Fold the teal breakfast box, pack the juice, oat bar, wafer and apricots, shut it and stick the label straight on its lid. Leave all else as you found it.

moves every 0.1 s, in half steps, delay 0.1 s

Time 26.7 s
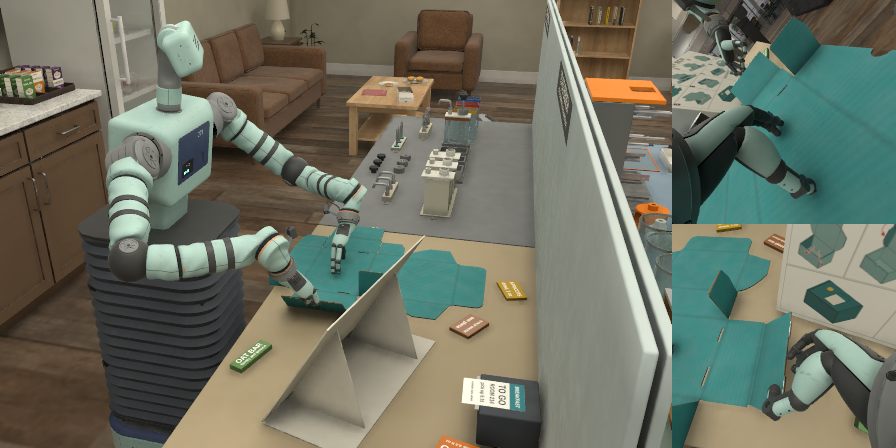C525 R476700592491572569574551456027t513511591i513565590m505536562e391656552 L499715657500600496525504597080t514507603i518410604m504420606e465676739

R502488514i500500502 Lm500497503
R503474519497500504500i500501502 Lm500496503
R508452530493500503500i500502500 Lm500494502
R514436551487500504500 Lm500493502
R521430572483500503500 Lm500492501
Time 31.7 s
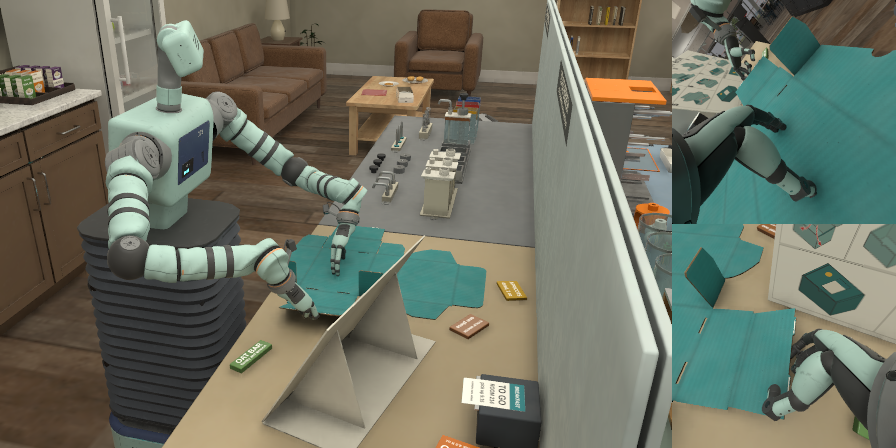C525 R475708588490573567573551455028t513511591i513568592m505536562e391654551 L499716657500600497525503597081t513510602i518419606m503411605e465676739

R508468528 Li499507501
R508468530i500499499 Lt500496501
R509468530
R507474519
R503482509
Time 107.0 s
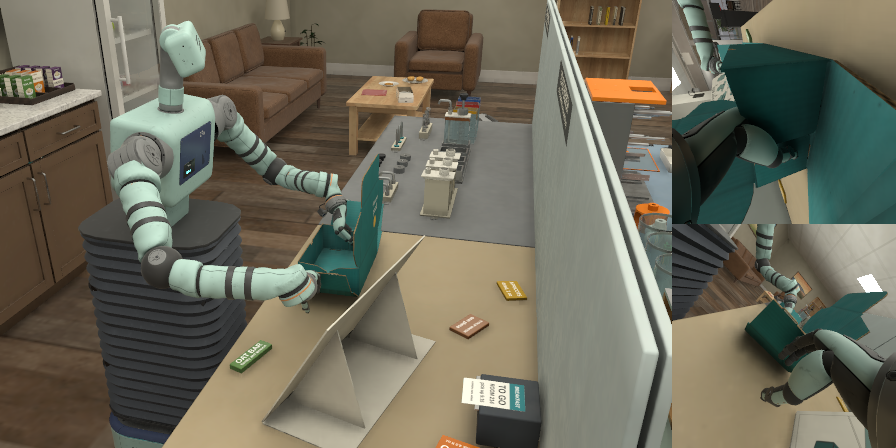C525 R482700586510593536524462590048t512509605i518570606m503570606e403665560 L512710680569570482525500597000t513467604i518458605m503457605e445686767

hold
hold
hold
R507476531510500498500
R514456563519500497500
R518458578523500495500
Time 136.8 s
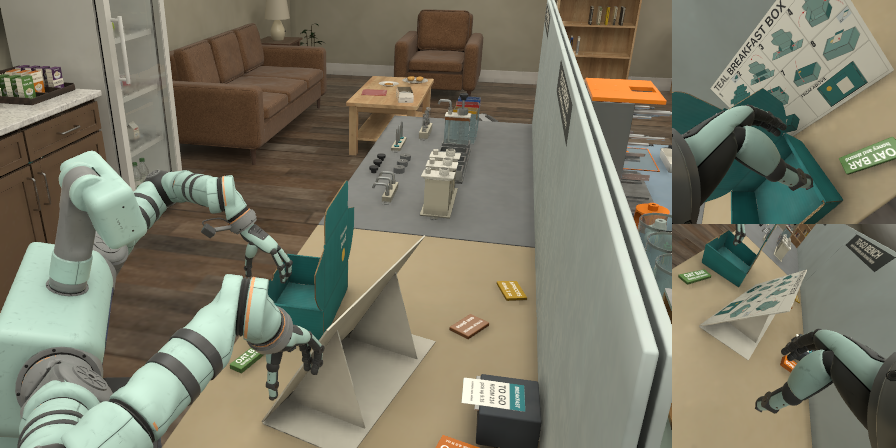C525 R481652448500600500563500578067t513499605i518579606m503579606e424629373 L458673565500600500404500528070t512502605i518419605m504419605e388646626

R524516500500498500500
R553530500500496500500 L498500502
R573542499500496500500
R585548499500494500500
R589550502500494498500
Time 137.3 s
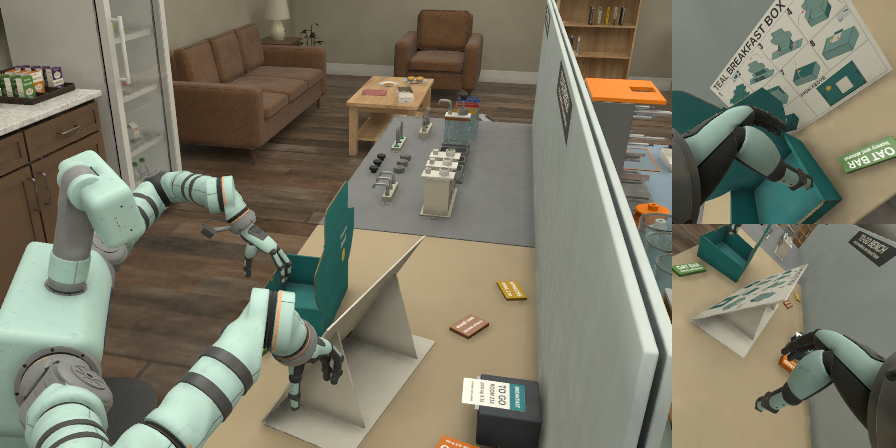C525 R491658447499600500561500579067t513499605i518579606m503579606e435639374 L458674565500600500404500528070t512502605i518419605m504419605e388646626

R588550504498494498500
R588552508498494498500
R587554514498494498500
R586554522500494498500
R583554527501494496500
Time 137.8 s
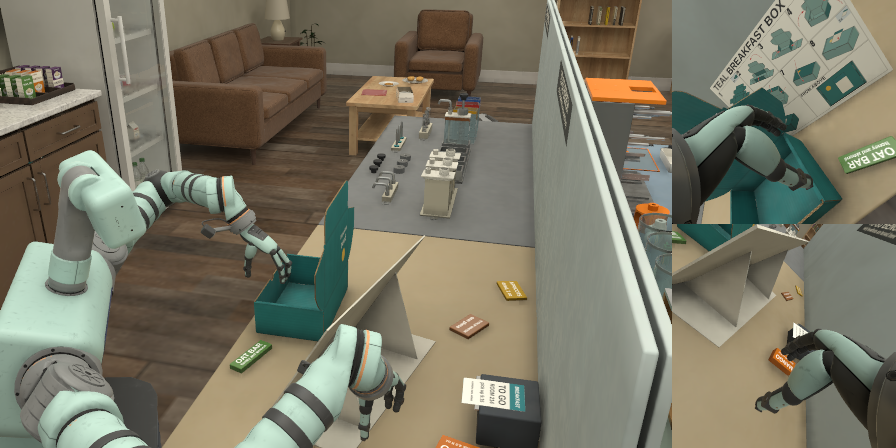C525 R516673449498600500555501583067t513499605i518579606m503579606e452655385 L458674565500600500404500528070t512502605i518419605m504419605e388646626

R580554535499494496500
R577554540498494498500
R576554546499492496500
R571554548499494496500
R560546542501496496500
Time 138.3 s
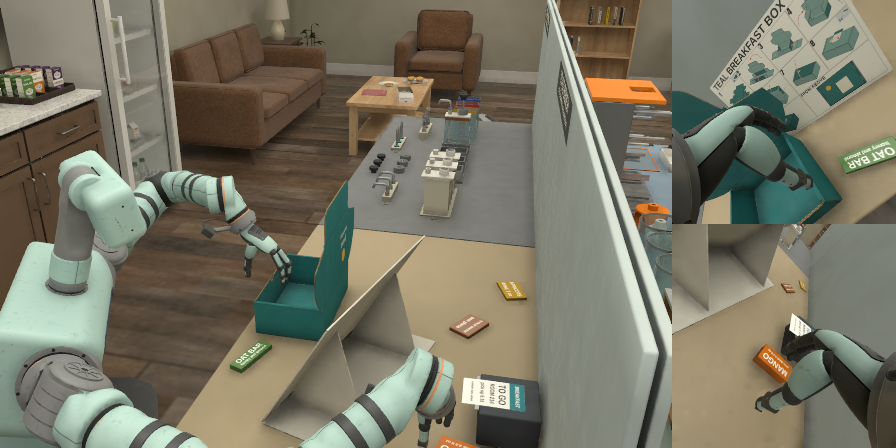C525 R538689458498600500549501587067t513499605i518579606m503579606e467665406 L458674565500600500404500528070t512502605i518419605m504419605e388646626

R548534532501496496500
R526518516
R505502505
R498496500498500498500
R496496497 L498496498
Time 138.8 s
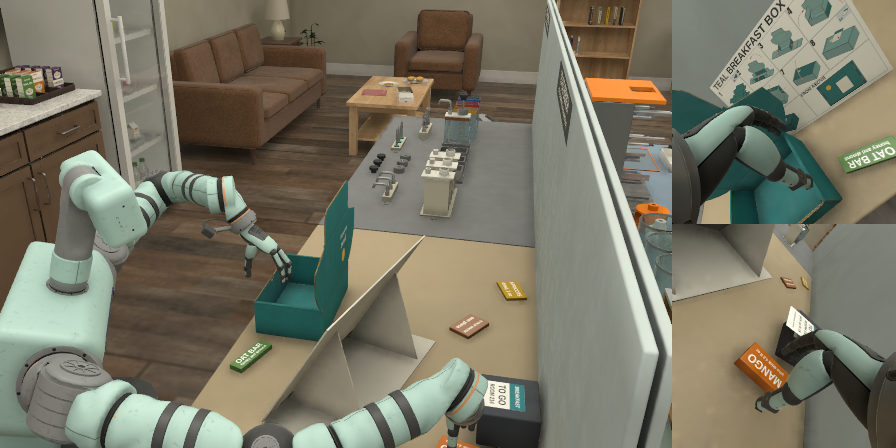C525 R549698466499600500547500588067t513499605i518579606m503579606e472666422 L458674565500600500404500528070t512502605i518419605m504419605e388646626

hold
R498500502t500501500i500499500m500499500
R504518515t500502500
R510538528t500500499
R510544528t500501500i500499500
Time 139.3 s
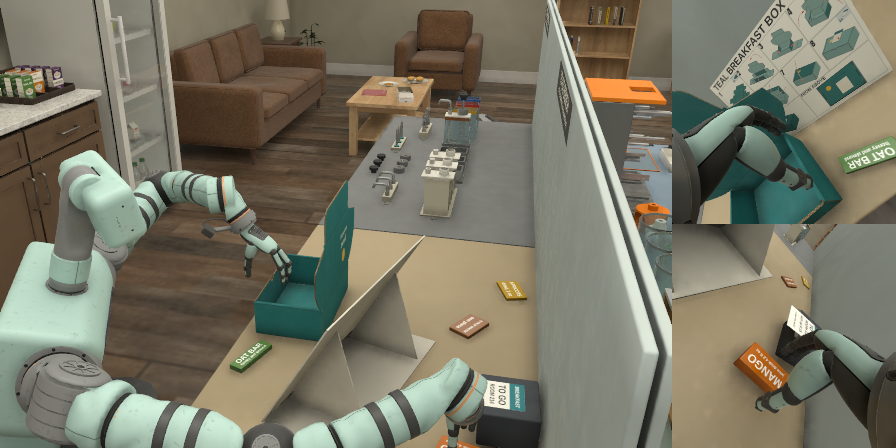C525 R550700467499600500546501589066t513500605i518579606m503579606e473666424 L458674565500600500404500528070t512502605i518419605m504419605e388646626

R505542519t500507500i500495500m500497499
R499536508t500502500i501500500m500500499
R498530502t500506500i500498500m500498500
R496528501t500497500i500502500m500500501
R496524501t500501500i500499500m500497501
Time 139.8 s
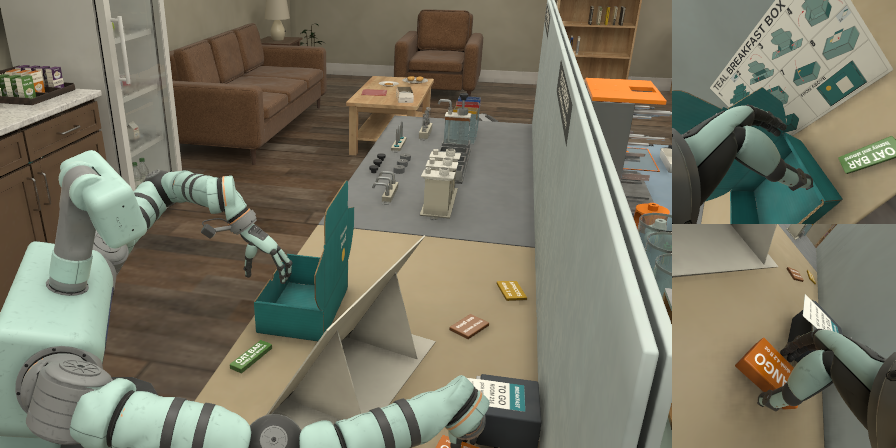C525 R552711471499600500547501589060t513505605i518576606m503577605e473670431 L458674565500600500404500528070t512502605i518419605m504419605e388646626

R496512499t500504500i500497500m500495500
R496502499t500503500
Rt500504500i500496500m500495500
Rt500503500i500496500m500495500
Rt500503500i500496500m500495500
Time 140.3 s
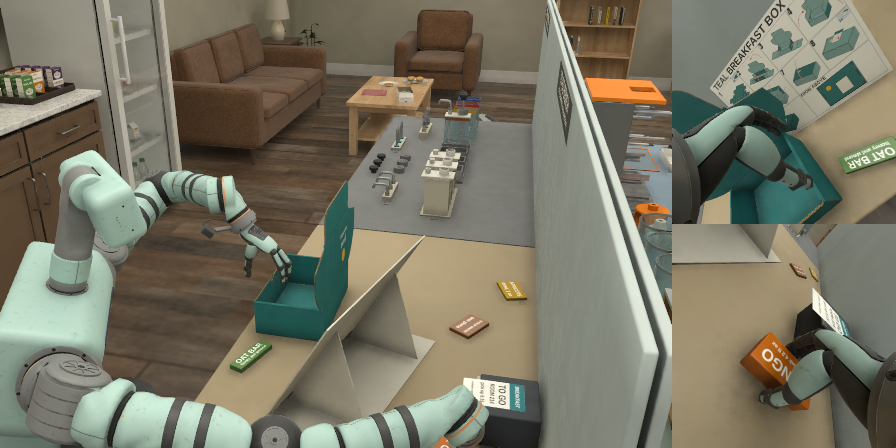C525 R552715472499600500547501588052t513507605i518573606m503572605e473671432 L458674565500600500404500528070t512502605i518419605m504419605e388646626

Rt500503500i500496500m500501500
Rt500504500i500496500
Ri500496500
Rt500500499i500499500m500499500
Rt500505499i500496499m500496499
Rt500511499i500492499m500494499
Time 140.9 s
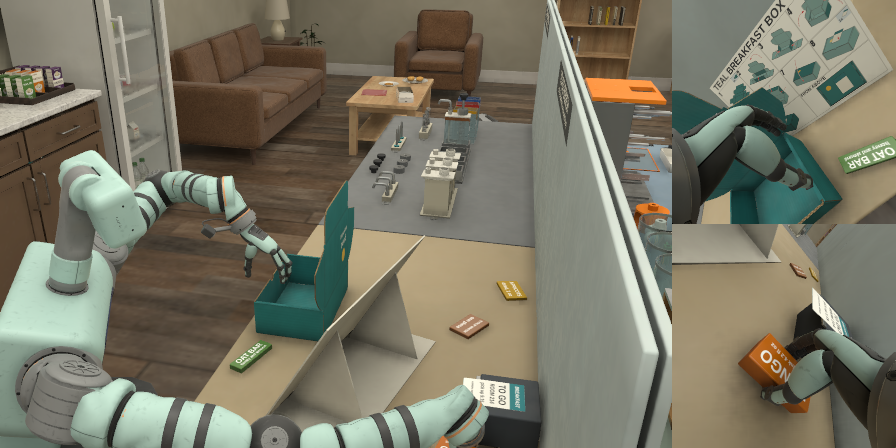C525 R552715472500600500547501588046t513511605i518568606m503571606e473671432 L458674565500600500404500528070t512502605i518419605m504419605e388646626

R494490499t501515498i500490499m500494499
R492466497
R489438492t501516497i499489498m500494499
R477414476500502500500
R462402460502506500500t501515498
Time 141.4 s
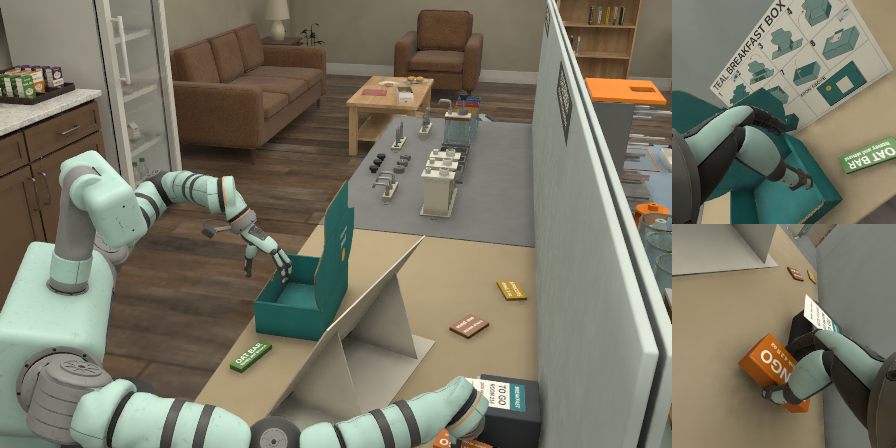C525 R552709471500600499547501588042t513513604i518567605m503568605e473669429 L458674565500600500404500528070t512502605i518419605m504419605e388646626

R445408449502510500500i500489499
R432416443500512500500 L496496497
R426422440500514502500 L490492496
R424424442502514502500e459462413 L483486495
R421422447502516502500 L479482495
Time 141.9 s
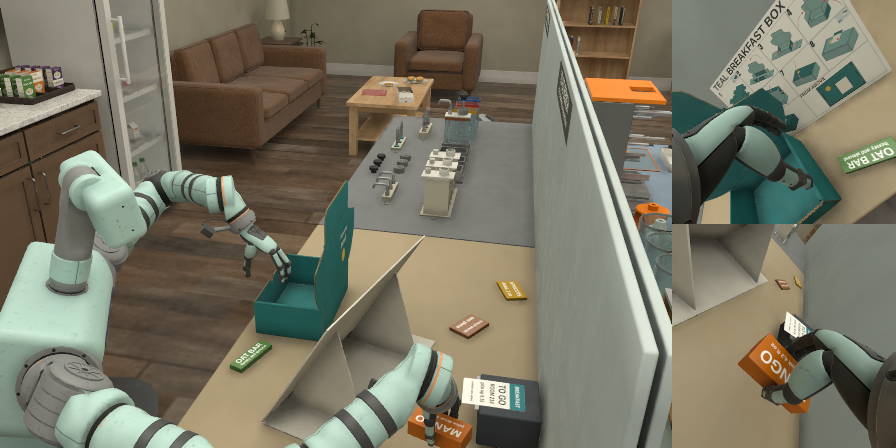C525 R537686458501600499555500583042t513512604i518567605m503567605e465665404 L458673565500600500404500528070t512502605i518419605m504419605e387645626

R421420451502516502500 L478480497
R419420461502518502500 L480482497
R418418471499518504500 L483484495
R416416479499520504500 L488490498
R415414489502520502500
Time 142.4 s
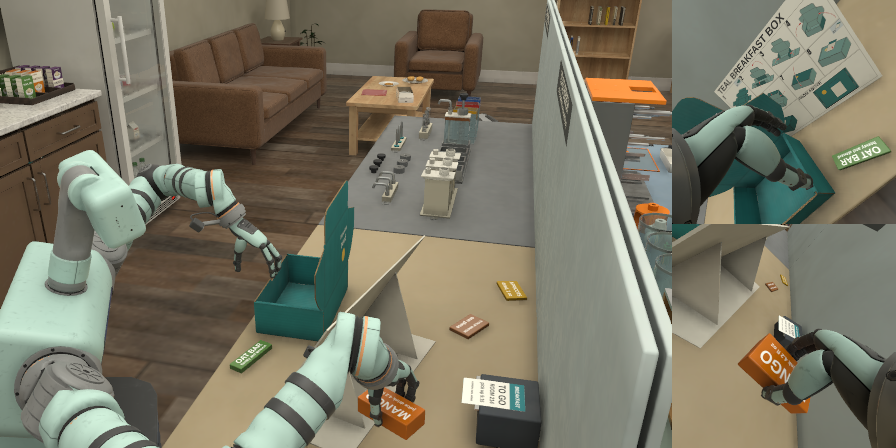C525 R515665447501600499568500573042t513512604i518567605m503567605e451650384 L453669563500600500404500528070t512502605i518419605m504419605e384642627

R414414495502520502500
R415414499502520502500
R425424498500518502500
R439438499500514502500
R466464499
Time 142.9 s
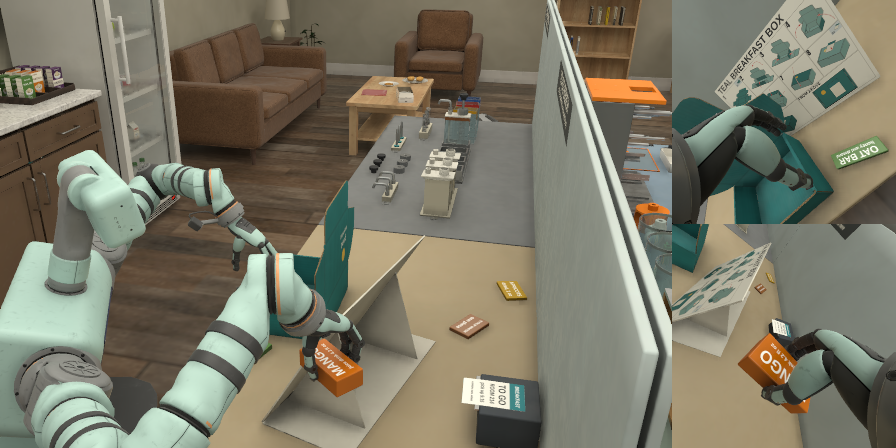C525 R493643445500600499581500559042t513512604i518567605m503567605e439635378 L452669564500600500404500528070t512502605i518419605m504419605e384642627

R488486500502502500500
hold
hold
L496496499
hold
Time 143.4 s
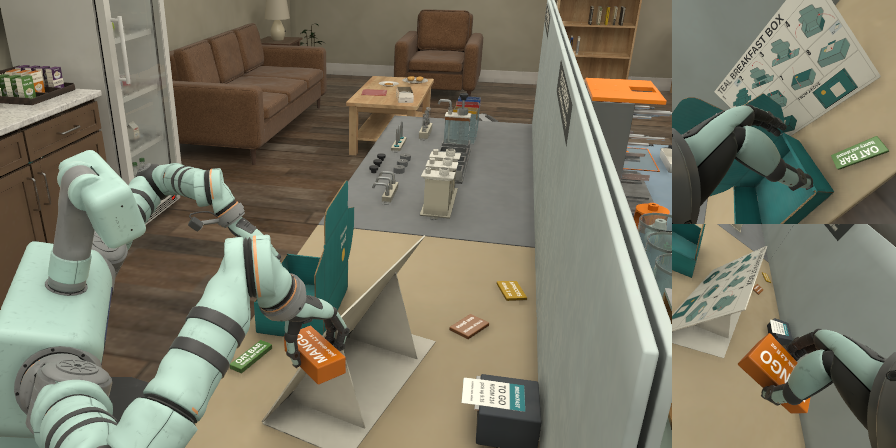C525 R489639445500600500583500556042t513512604i518567605m503567605e437633377 L452669564500600500404500528070t512502605i518419605m504419605e384642626

L496496499
R498494500 L494494501
L494494501
hold
R496496499 L496496499
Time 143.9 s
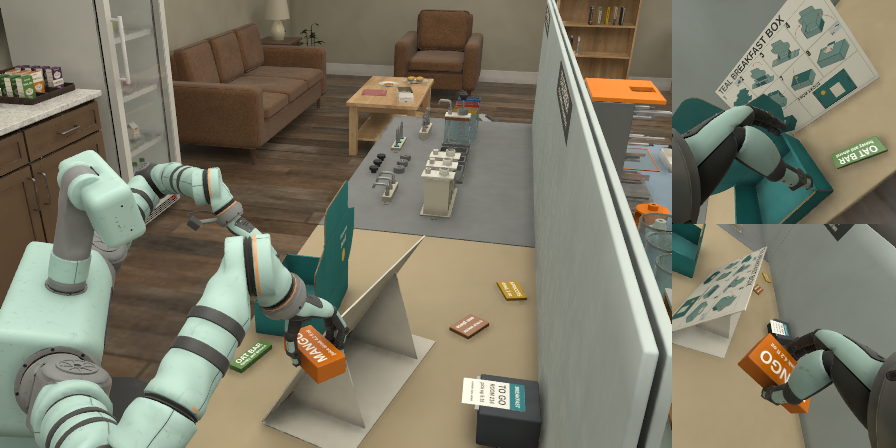C525 R489639445500600500583500556042t513512604i518567605m503567605e437633378 L452668564500600500404500528070t512502605i518419605m504419605e383641627

hold
hold
B500502499
B500506497
B500511495
B501516492
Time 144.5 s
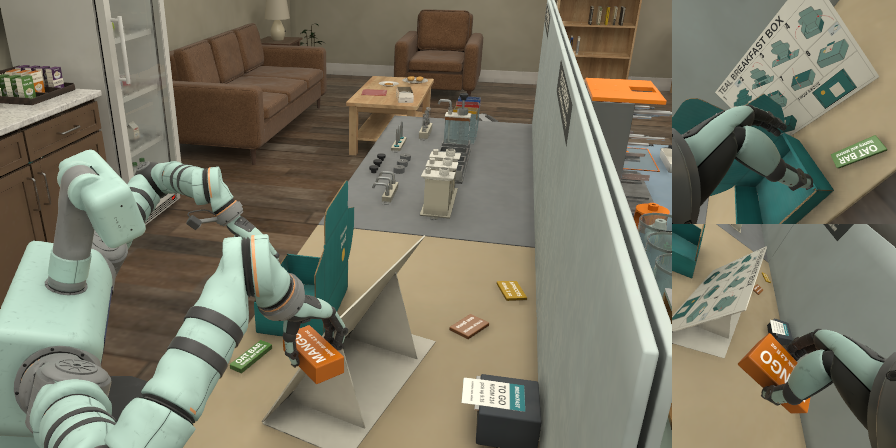C525 R488639445500600501583500556042t513512604i518567605m503567605e436633378 L452668564500600500404500529070t512502605i518419605m504419605e383641628

B501521489
B501526487
L497498504 B501531484
B501536482
B502540480
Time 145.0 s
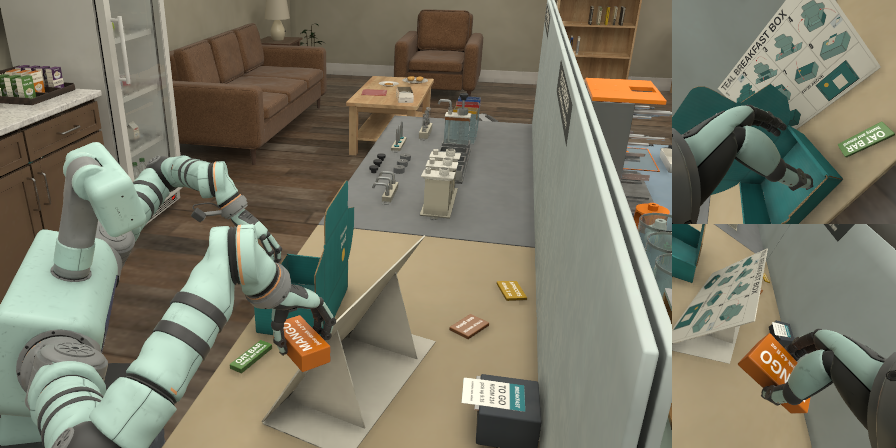C525 R483639453500600500586500552042t513512604i518567605m503567605e429633387 L453668573500600500406500534070t512502605i518419605m504419605e387641639

B502545478
B502549475
B502552473
B503556472
B503560470
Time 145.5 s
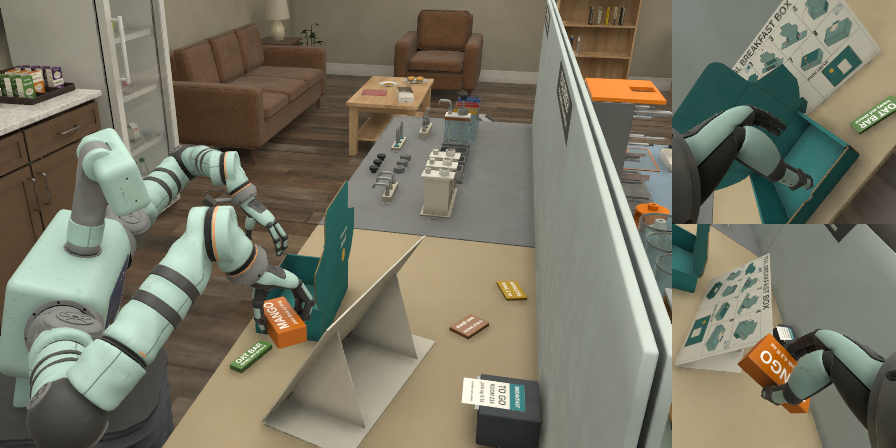C525 R475639468500600500590500543042t513512604i518567605m503567605e415633406 L455668590500600500409500542070t512502605i518419605m504419605e396641660

B503562469
B503565468
B504567466
B504569465
B504571464
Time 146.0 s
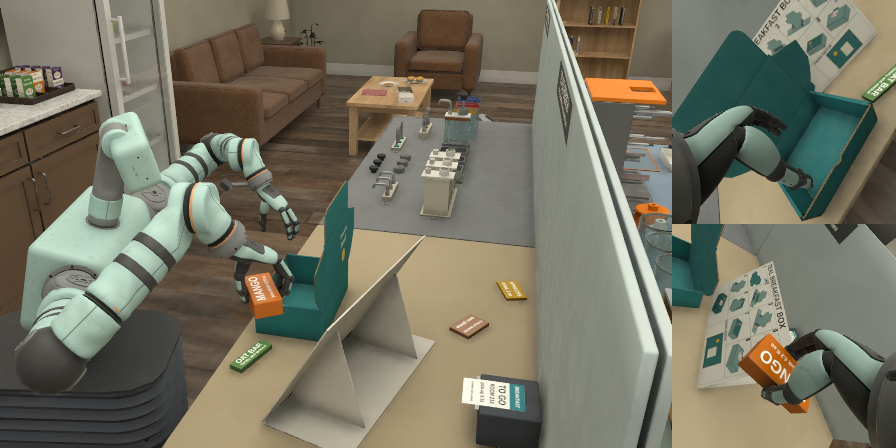C525 R465639488500600500595500532042t513512604i518567605m503567605e399633434 L462668613500600500415500553070t512502605i518419605m504419605e411641689

B504572464
B504573464
B504573463
B505573463
B505573463
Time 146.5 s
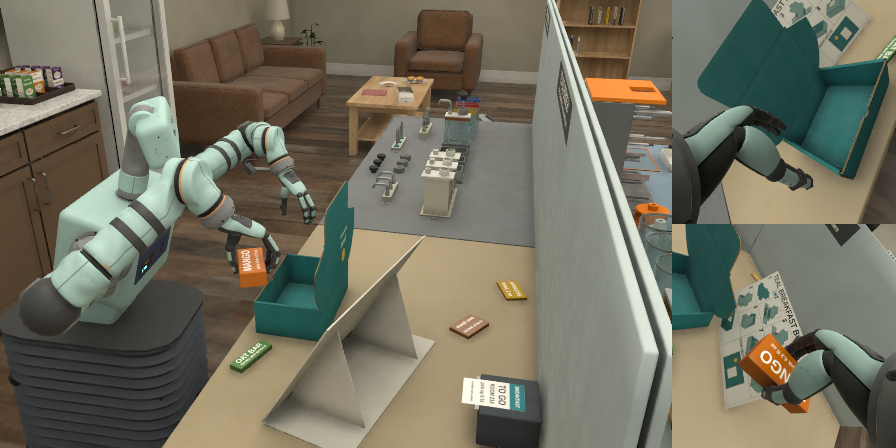C525 R458639513500600500598500518042t513512604i518567605m503567605e385633468 L472668636500600500424500565070t512502605i518419605m504419605e433641719

B504572464
B504571464
B504570464
B503568466
B503566467
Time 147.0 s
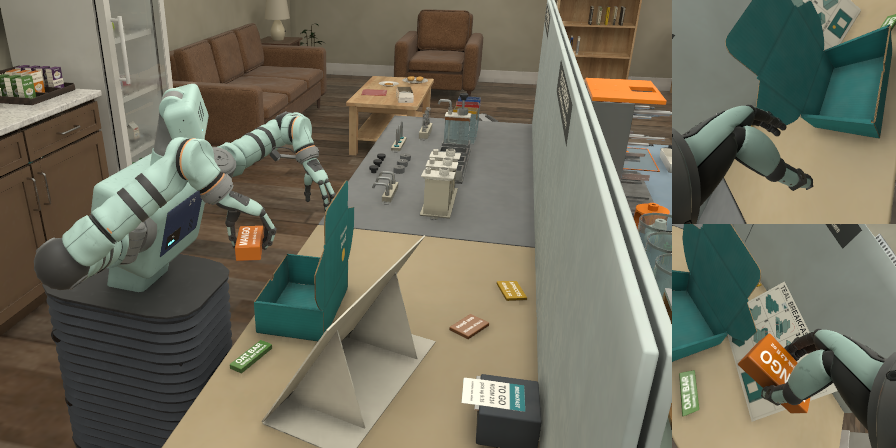C525 R455639538500600500600500504042t513512604i518567605m503567605e376633504 L486668658500600500433500575070t512502605i518419605m504419605e458641745

B504564468
B503561469
B503557471
B503554473
B502551475
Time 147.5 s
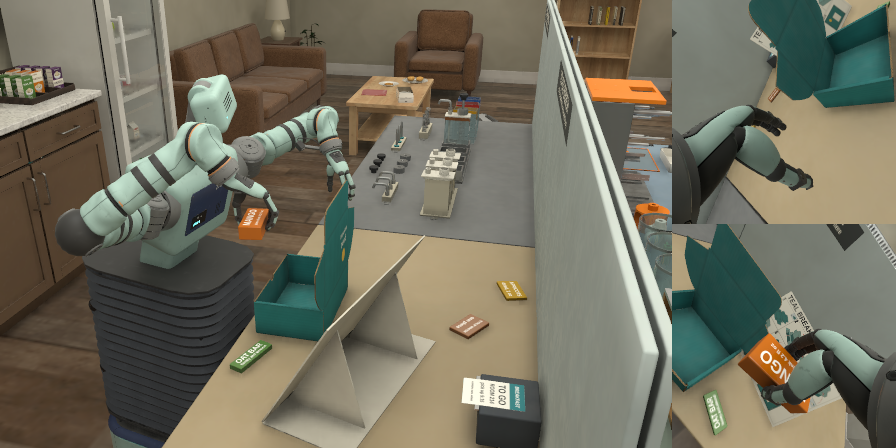C525 R455639559500600500600500492042t513512604i518567605m503567605e373633536 L500668675500600500443500582070t512502605i518419605m504419605e483641765

B502547476
B502542478
B502538481
B501533484
B501528486
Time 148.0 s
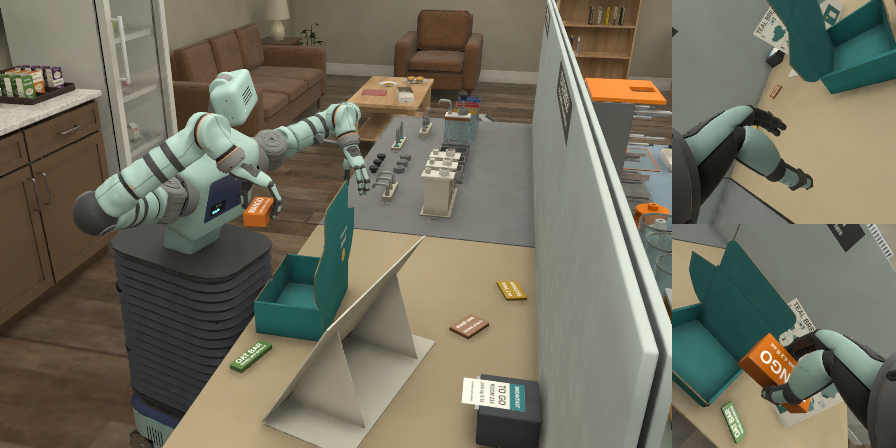C525 R457639574500600500599500484042t513512604i518567605m503567605e372633559 L511668686500600500450500586070t512502605i518419605m504419605e503641778

B501524488
B501519490
B500513493
B500508496
hold
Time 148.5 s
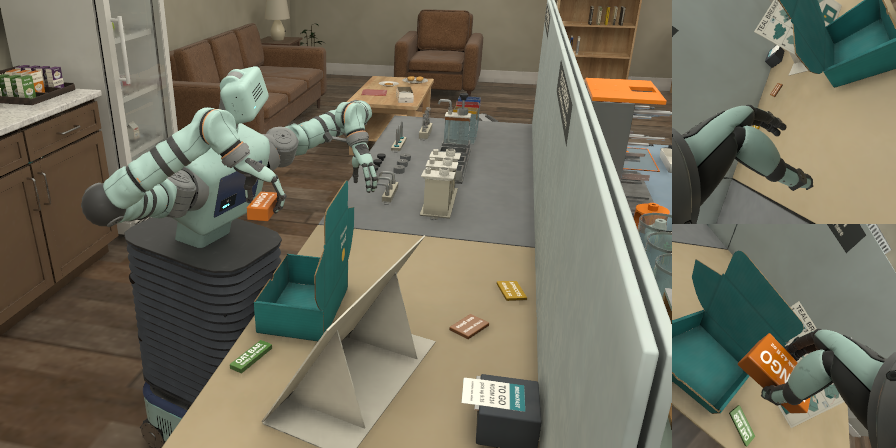C525 R458639581500600500598500480042t513512604i518567605m503567605e373633570 L516669691500600500453500588070t512502605i518419605m504419605e513641783

hold
hold
R507526505 L526510490500494500500
R520556513500502500500 L558522481500486500500t500501500i500499500m500499500
R530578517 L582534470500480500500
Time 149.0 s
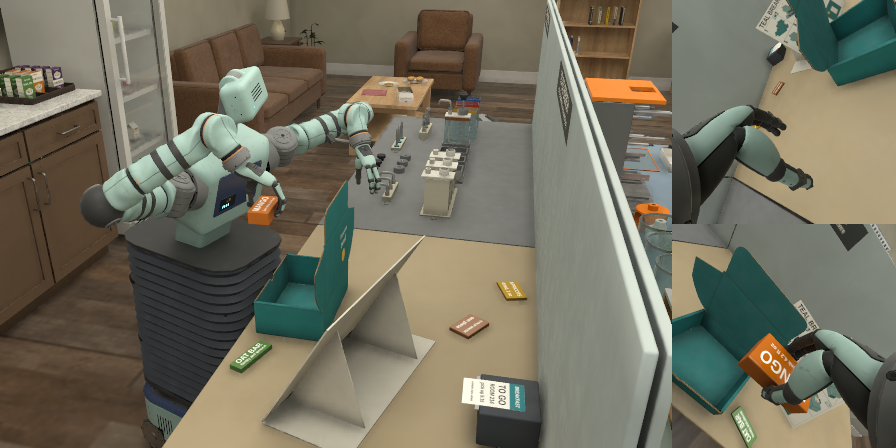C525 R459643582500600500598500480042t513512604i518567605m503567605e373634571 L520670689500600500450500587070t512502605i518419605m504419605e514642782

R536590518500502500500 L595538464500476498500i500499500m500499500
R536596518500504500500 L597540463498476498500m500499500
R533598519 L597540463498476498500t501501500i500499500m500499500
R533598521500502498500 L597542465500474498500
R533594521500504498500 L597542465501474496500i500499500m500499500
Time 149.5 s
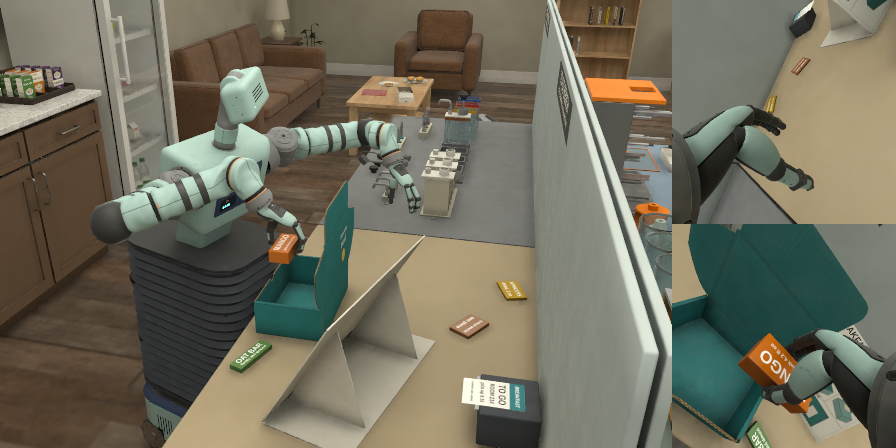C525 R469670586499600500597501477042t513512605i518567605m503567605e377642568 L546681678499600500433499574073t513503605i518418605m504418605e522653770

R530582517 L599540463499474496500t500501500
R524570514 L599540463498476498500m500499500
R513562510 L597540463499476496500
R501562504 L595538464499476496500t500501500i500499500m500499500
R498572502 L582534468501478496500
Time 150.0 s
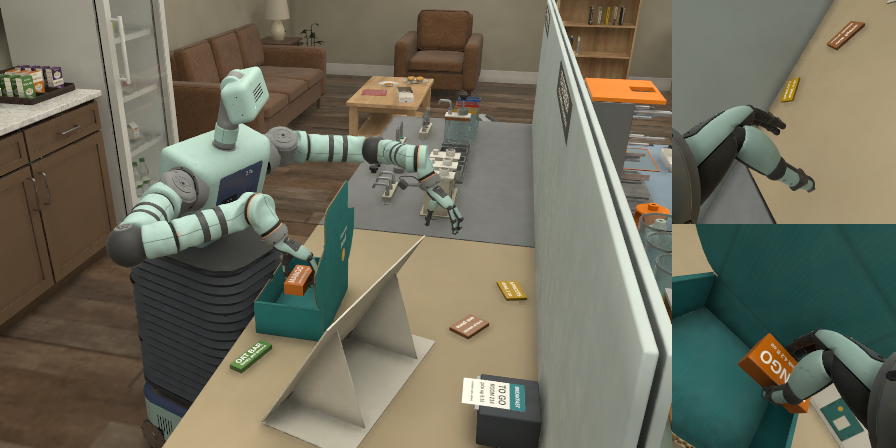C525 R476692589500600500597500476042t513512605i518567605m503567605e384654565 L574693667499600500418499557075t513505605i518417605m504417605e527662751

R496582501 L565528474501482496500
R498572502 L537514486499490496500
R498554502
R497536504
R498524502t501512498i499492499m501496499
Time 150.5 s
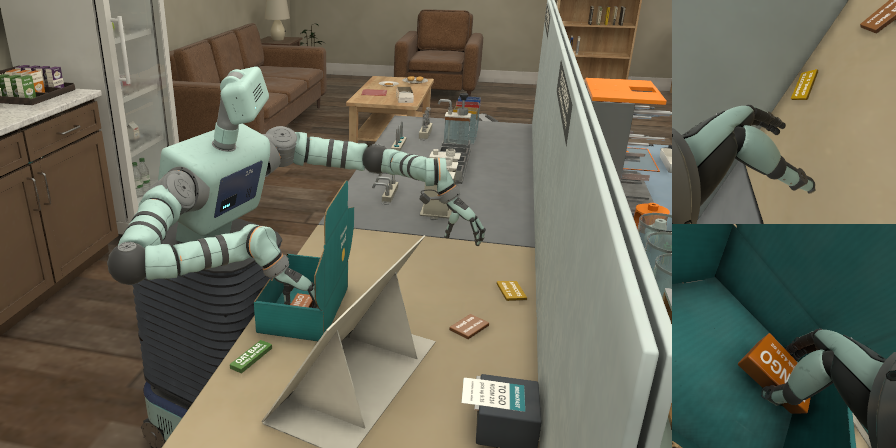C525 R475711589500600501597500476042t513512605i518567605m503567605e383665566 L585699662500600500412500548077t513506605i518416605m504416605e528665738

Rt500504500i500497500m500499500
R498500502t500499500i500501500m500501500
Rt500499500i500501500
Rt500499500i500502500m500502500
Rt500498500i500502500m500503500
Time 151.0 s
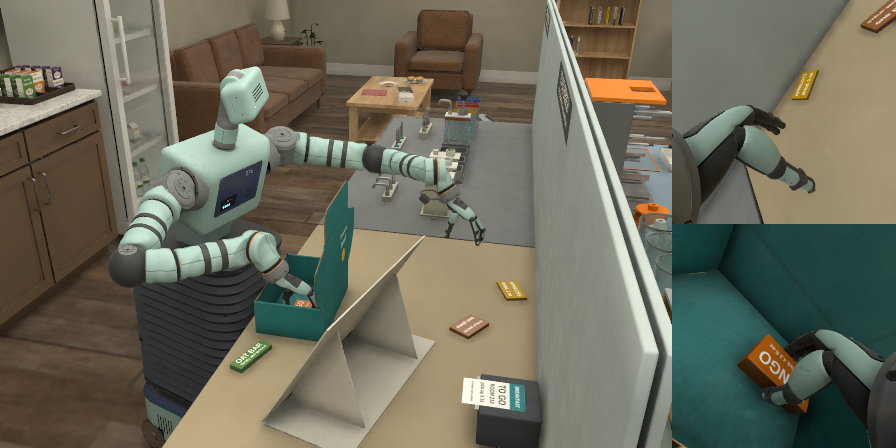C525 R475714589500600500597500476046t513510605i518568605m503568605e383667566 L585699662500600500412500548077t513506605i518416605m504416605e528665738

Rt500494500i500506500m500506500
Rt500493500i500507500m500506500
hold
hold
R500492502m500501500
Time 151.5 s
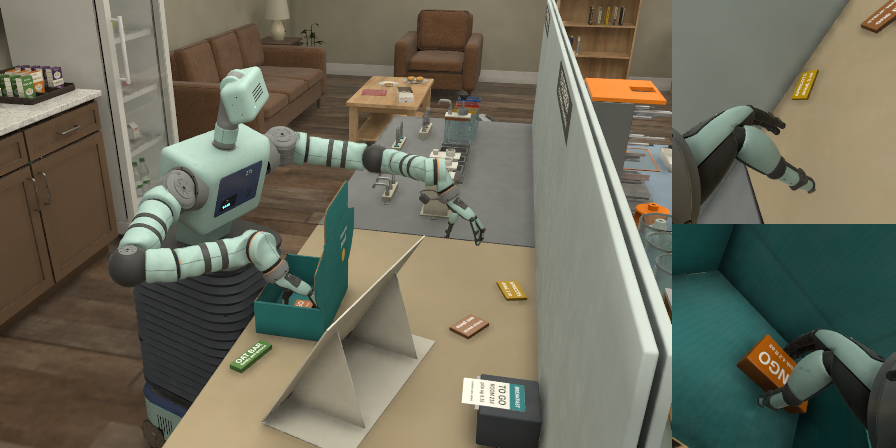C525 R475714589500600500597500476059t513503605i518576606m503575605e383667566 L585699662500600500412500548077t513506605i518416605m504416605e528665738

R500466502
R500436502
R500408502
R498392502t500501500i500499500
R497402506t500504500i500498500m500498500
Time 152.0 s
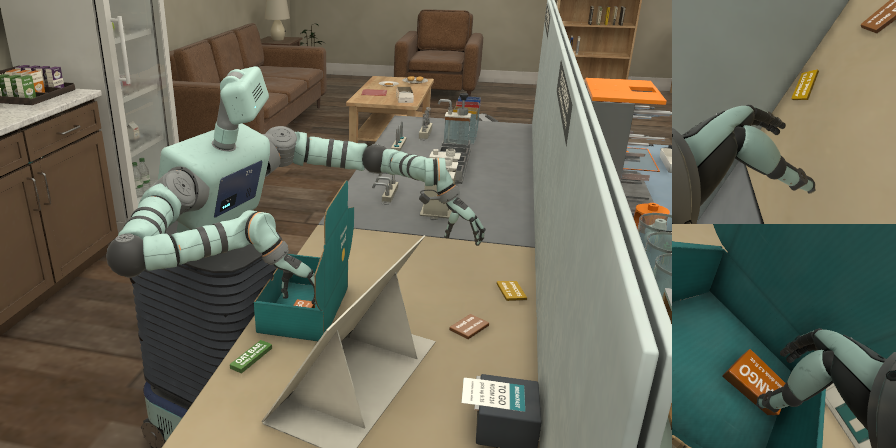C525 R475698589500600500597500476060t513503605i518576606m503576605e384660565 L585699662500600500412500548077t513506605i518416605m504416605e528665738

R496424514t500502500i500499500
R494450523m500499500
R493470529t500507500i500495500m500497500
R495486519t500501500i500500499m500499500
R497494508t500507500i500496500m500497500
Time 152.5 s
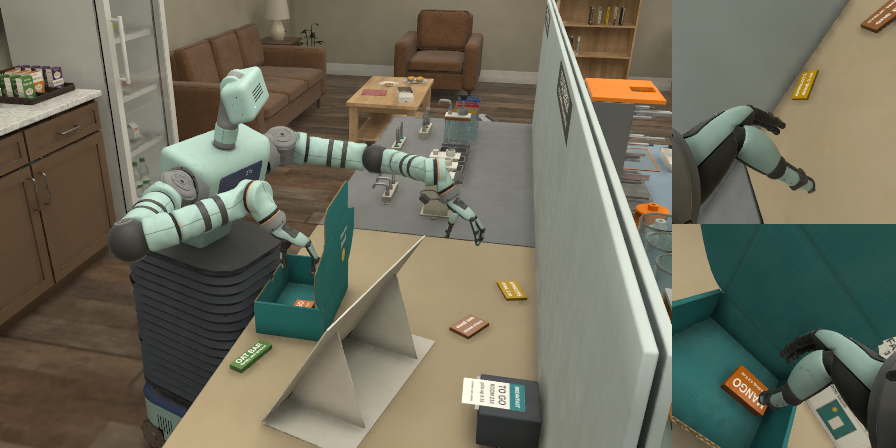C525 R474683594500600500597500476052t513508605i518572606m503573605e386651565 L585699663500600500412500548077t513506605i518416605m504416605e528665738

Rt500498500i500501500m501500500
R498498502m500501500
Rm500501500
hold
L500496502
R500498502 L502496500
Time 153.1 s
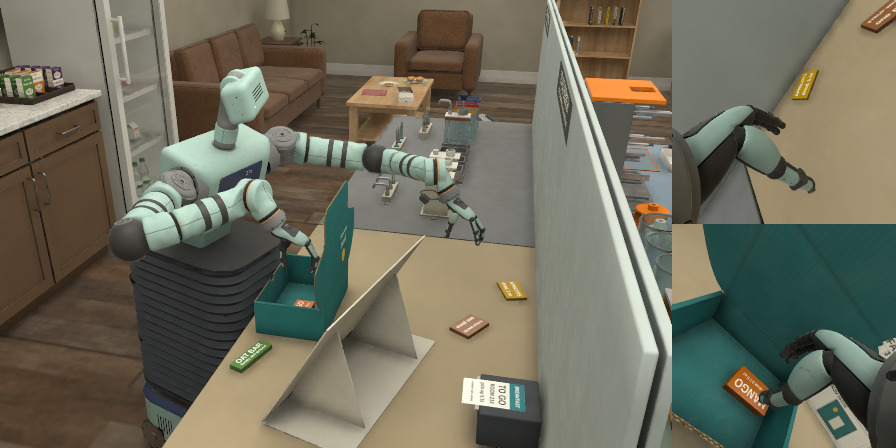C525 R474683594500600500597500476054t513507605i518573605m504573605e386651565 L585699663500600500412500548077t513506605i518416605m504416605e528665738

hold
hold
hold
B502499495
B507495481
L498498500 B512489464
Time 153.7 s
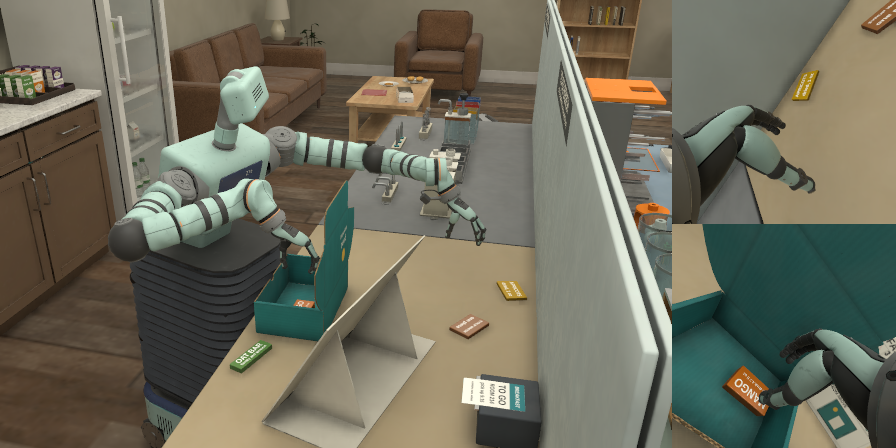C525 R474683594500600500597500475054t513506605i518573605m504573605e385651565 L586698661500600500412500548077t513506605i518416605m504416605e528665736

B516485454
B517485454
B513489463
B507495480
B508498486
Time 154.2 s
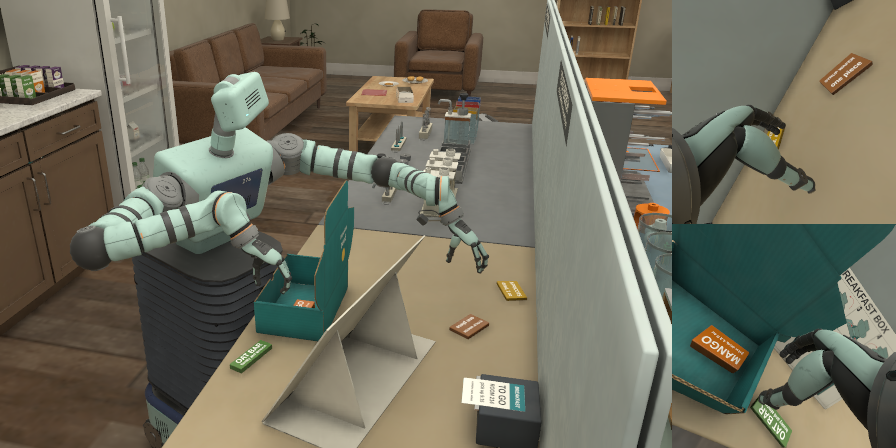C525 R460684574500600501593500462054t513506605i518573605m504573605e367651559 L580699625500600501420500560077t513506605i518416605m504416605e534665707

B519499475
B531498461
B536497454
B534498457
B524499470
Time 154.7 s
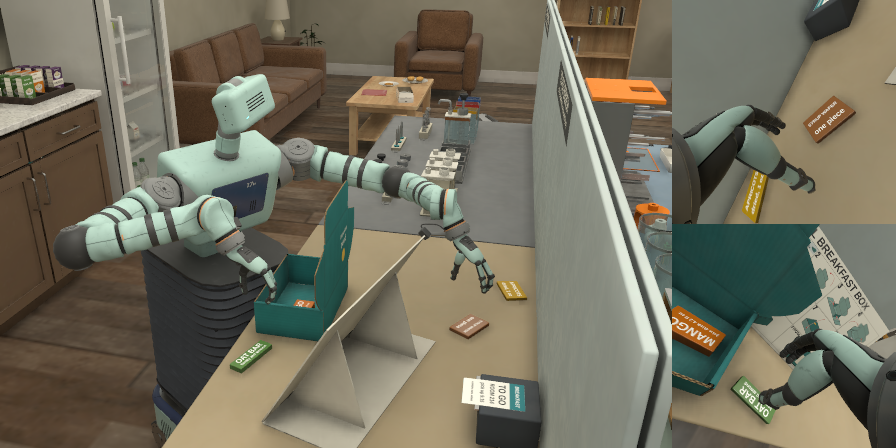C525 R453684558500600501587500451054t513506605i518573605m504573605e360652554 L578699594500600500428500570077t513506605i518416605m504416605e542665681

hold
hold
hold
hold
hold
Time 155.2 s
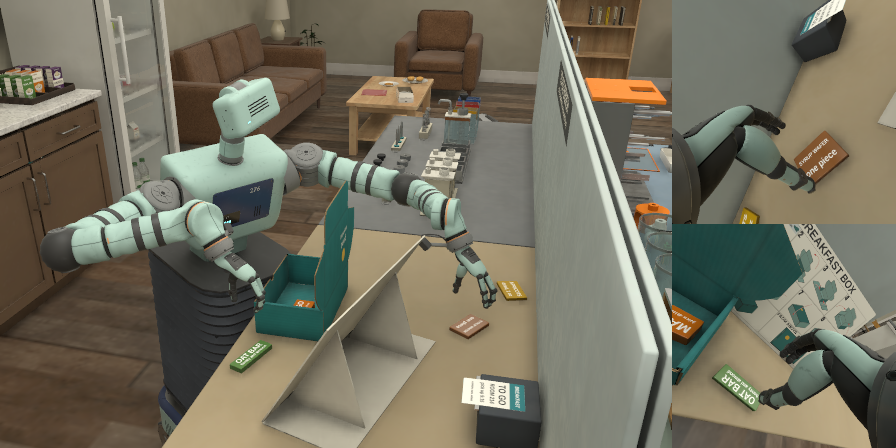C525 R449683553501600500584499446054t513506605i518573605m504573605e356651552 L576697582501600500432501573077t513505605i518416605m504416605e546665671

hold
hold
hold
hold
hold
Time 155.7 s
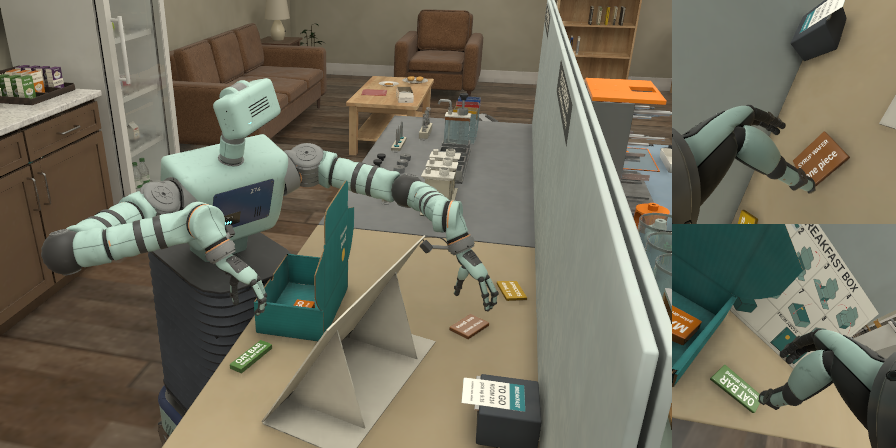C525 R449684552500600500584500446054t513506605i518573605m504573605e356651552 L577698581500600500432500573077t513505605i518416605m504416605e546665671

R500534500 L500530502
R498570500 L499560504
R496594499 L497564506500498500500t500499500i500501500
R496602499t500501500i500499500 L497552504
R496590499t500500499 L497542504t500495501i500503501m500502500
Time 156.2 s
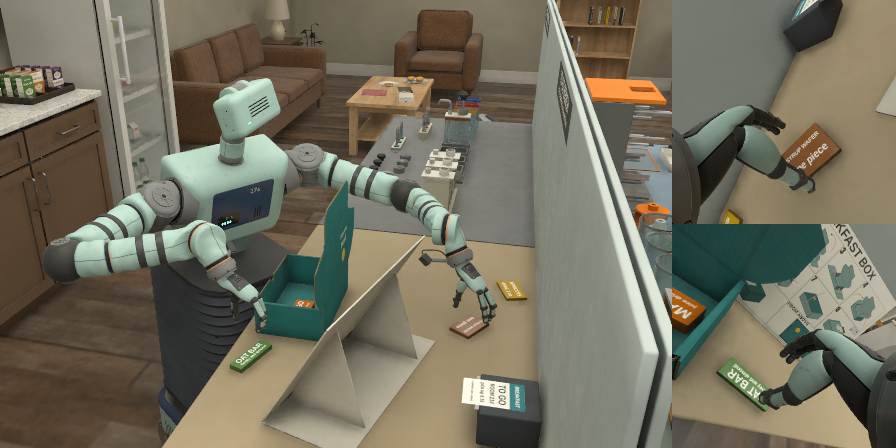C525 R449697551500600501584500446054t513506605i518573605m504573605e355658552 L577709581500600500431500573077t513505605i518416605m504416605e545670671

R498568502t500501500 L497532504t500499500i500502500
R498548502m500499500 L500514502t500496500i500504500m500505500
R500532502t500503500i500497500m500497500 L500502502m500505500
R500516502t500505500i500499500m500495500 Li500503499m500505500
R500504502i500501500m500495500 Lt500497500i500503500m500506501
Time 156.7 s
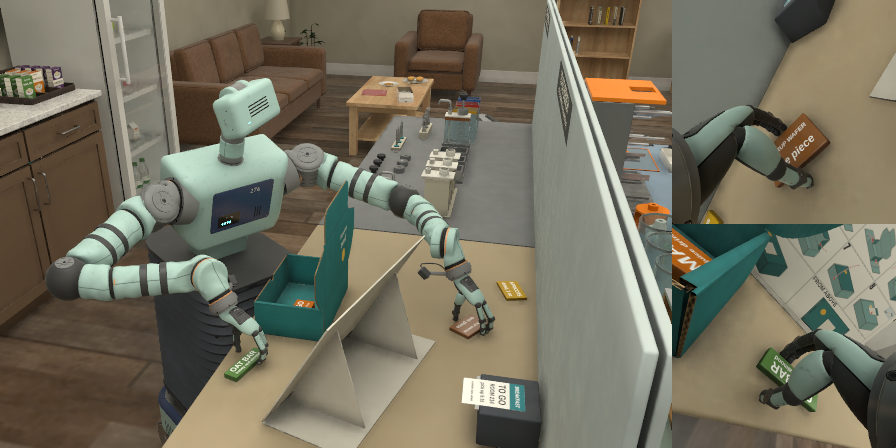C525 R449716551500600500584500446051t513508605i518571605m504572605e355668554 L577716581501600500431500573068t513501605i518421606m504419605e544673671

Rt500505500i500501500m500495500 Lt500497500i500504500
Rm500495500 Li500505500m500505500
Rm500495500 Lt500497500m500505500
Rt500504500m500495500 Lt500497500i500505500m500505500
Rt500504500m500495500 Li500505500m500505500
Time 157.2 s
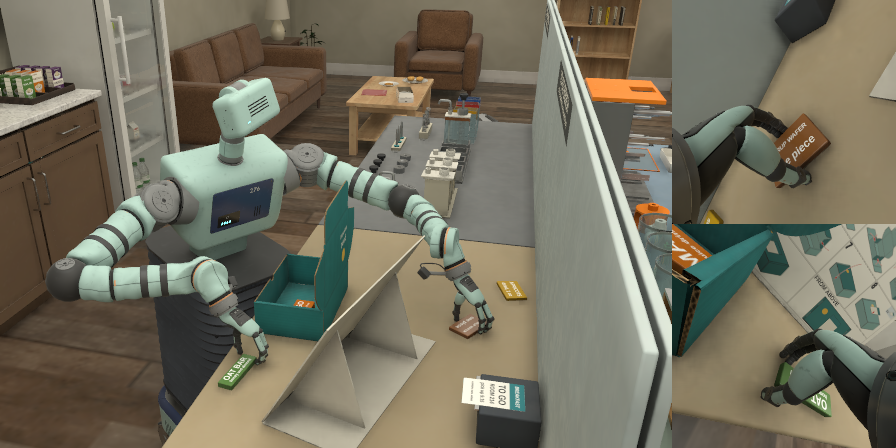C525 R449716551500600500584500446046t513511604i518572605m504566605e355669554 L577716581501600500431501573060t513498605i518427605m504424605e544673671

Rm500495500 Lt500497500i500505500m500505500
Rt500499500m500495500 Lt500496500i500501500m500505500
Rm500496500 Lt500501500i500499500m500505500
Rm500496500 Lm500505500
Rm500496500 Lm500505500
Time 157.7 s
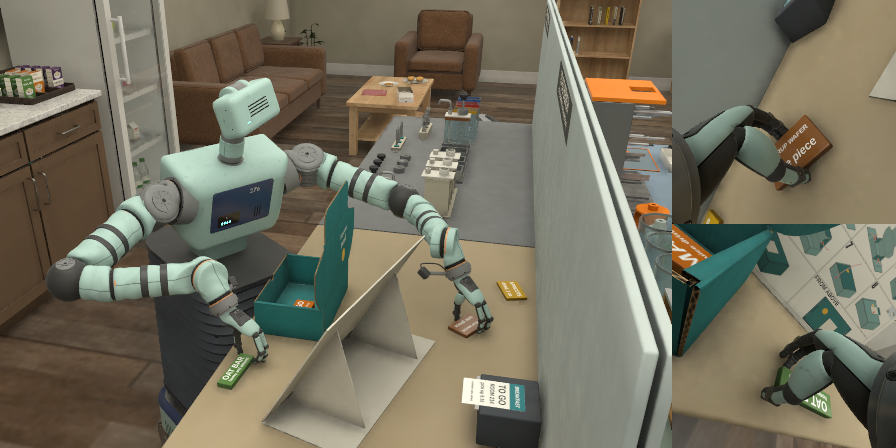C525 R449716551500600500584500446042t513511605i518572605m504560605e355669554 L577716581500600500431500573055t513497605i518430605m504429605e544673671

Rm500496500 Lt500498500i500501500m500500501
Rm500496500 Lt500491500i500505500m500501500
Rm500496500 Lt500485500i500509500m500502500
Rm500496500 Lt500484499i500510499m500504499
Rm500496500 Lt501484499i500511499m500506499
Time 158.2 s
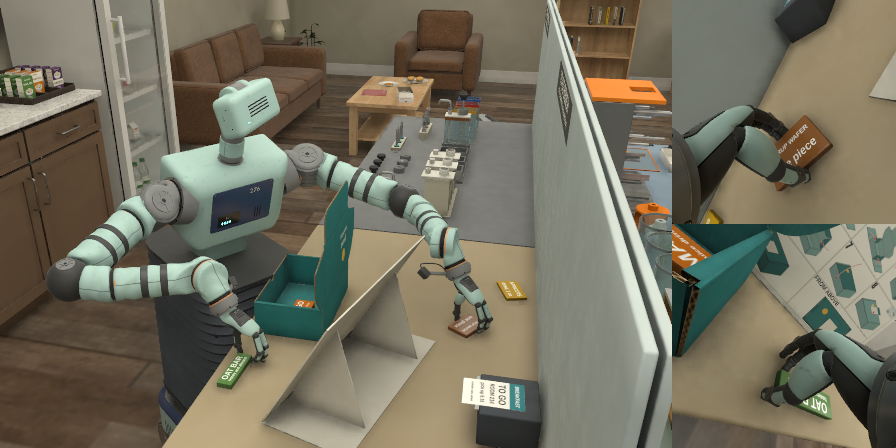C525 R449716551500600500584500446039t513511604i518571605m504554605e355669554 L577716581501600500431501573052t513496605i518431605m504431605e544673671

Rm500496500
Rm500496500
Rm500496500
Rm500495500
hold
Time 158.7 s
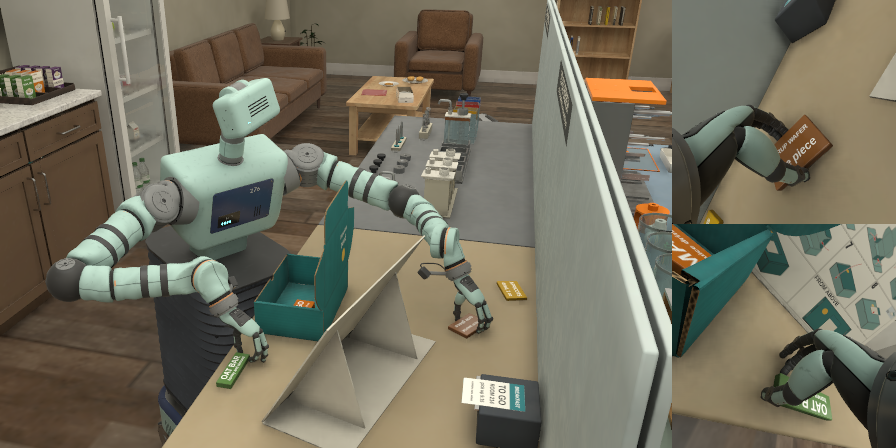C525 R449716551500600500584500446036t513511604i518571605m504548605e355669554 L577716581501600500431501573051t513495605i518431605m504431605e544673671

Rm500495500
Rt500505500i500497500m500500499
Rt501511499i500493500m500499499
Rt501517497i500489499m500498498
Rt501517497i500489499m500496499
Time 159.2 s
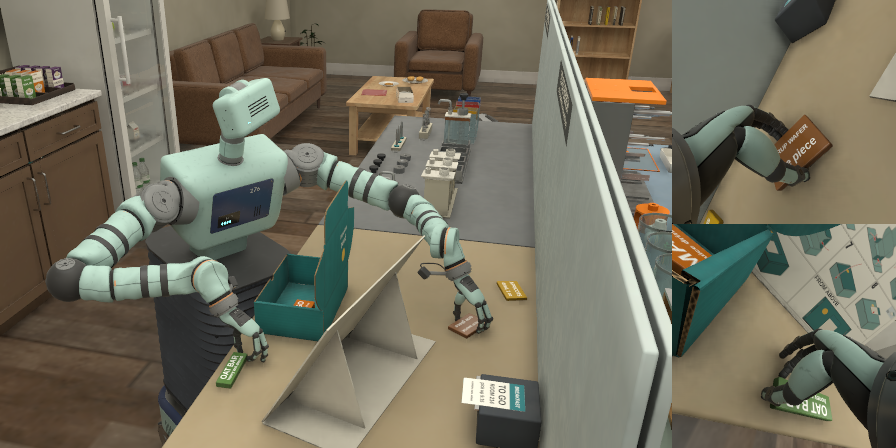C525 R449716551500600500584500446032t513513604i518570605m504544604e355669554 L577716581501600500431501573051t513495605i518431605m504431605e544673671

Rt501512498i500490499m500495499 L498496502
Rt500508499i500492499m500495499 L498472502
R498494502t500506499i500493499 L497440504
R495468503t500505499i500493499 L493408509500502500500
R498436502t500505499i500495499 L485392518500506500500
